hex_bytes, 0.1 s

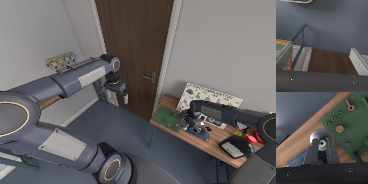R 341 635 329, 0 100 1, -42 -1 91, 14. L -124 403 377, 0 100 0, -90 0 44, 110. Base. Camera 742, 0 68 73, 100 0 0

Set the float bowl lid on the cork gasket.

7667167B3800800800E63800800800800800800000800800800
